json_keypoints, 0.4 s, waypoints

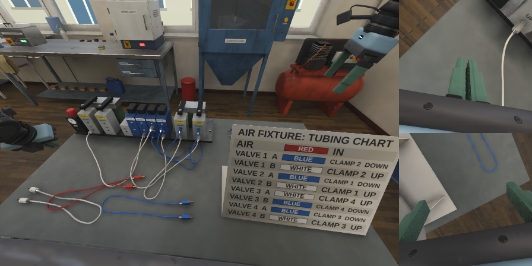R 621 -363 1190, 6 17 -98, 95 -30 0, 110. L 477 592 967, 44 27 -86, 53 -85 0, 3. Base. Head 5 44. Camera 166 7 1374, 72 6 -69, 9 -100 0
{"right": {"points": [614.5, -383.2, 1307.8, 559.4, -343.0, 1189.6, 683.2, -382.7, 1189.9]}, "left": {"points": [424.2, 559.9, 1070.2, 482.9, 582.7, 967.5, 470.6, 602.3, 967.4]}, "base": [0.0, 0.0, 0.000], "head": [0.087, 0.768]}

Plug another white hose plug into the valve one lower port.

{"right": {"points": [614.4, -383.4, 1308.0, 559.3, -343.3, 1189.8, 683.1, -382.9, 1190.1]}, "left": {"points": [361.2, 561.4, 1063.1, 403.4, 606.4, 959.3, 380.4, 619.8, 959.2]}, "head": [0.089, 0.766]}
